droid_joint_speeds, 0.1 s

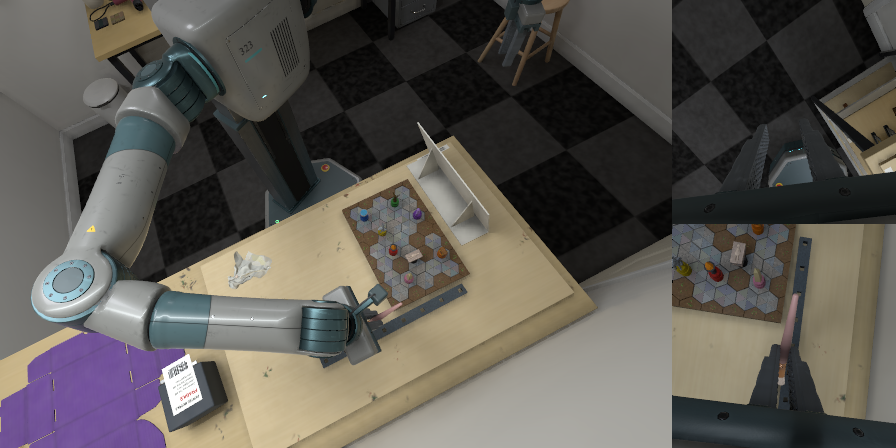R joints 103 53 -114 93 -74 61 149, 668 -324 986, 14 27 -95, 90 -43 0, 12. L joints 110 76 -118 102 93 -80 65, 519 537 977, 1 -1 -100, 64 -77 1, 42. Torso joints 742. Base. Camera 720 -365 1700, -34 22 -91, 77 63 -14

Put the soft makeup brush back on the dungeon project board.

[0.02, -0.33, -0.31, -0.61, -0.13, 0.44, -0.26, 1.00, 0.01, 0.00, 0.01, 0.00, 0.01, -0.02, 0.00, 0.67, -0.008, 0.000, 0.000, 0.00]
